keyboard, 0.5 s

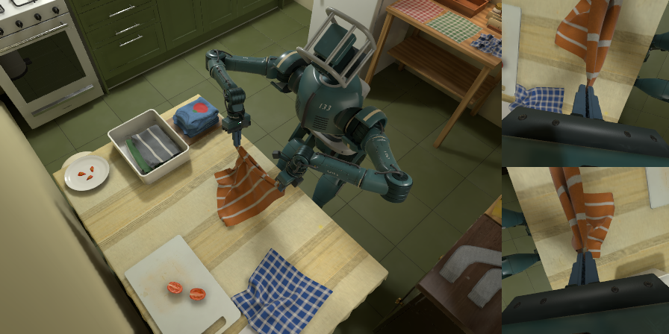R -50 1181 955, 1 95 -32, -78 -19 -59, 3. L 126 1182 740, -27 96 2, 73 19 65, 3. Base. Camera 2180, 1 82 58, 100 -1 0

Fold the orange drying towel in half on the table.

R> d45 f75 w37 i4 q2 l5 L> d46 f77 w37 i4 e1 l5
